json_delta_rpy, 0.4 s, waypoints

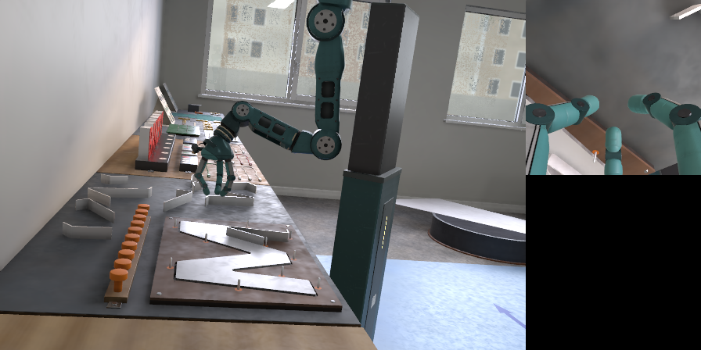R 304 143 80, -9 8 -99, -63 -77 0, 36, tips 0 -27 152, 23 13 152, -22 13 152. Base. Camera -447 1416 422, 42 -89 -19, -89 -44 11

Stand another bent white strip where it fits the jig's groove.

{"arm": {"position": {"x": 37.1, "y": -107.7, "z": -0.5}, "rotation": {"roll": -3.4, "pitch": -3.8, "yaw": -29.4}, "grip": 0.25, "thumb": {"thumb_x": 0.0, "thumb_y": -0.1, "thumb_z": 0.0}, "index": {"index_x": 0.4, "index_y": 0.4, "index_z": -0.1}, "middle": {"middle_x": -0.1, "middle_y": 0.0, "middle_z": 0.0}}, "base": {"forward": 0.3, "left": 0.0, "turn_left": 0.1}}
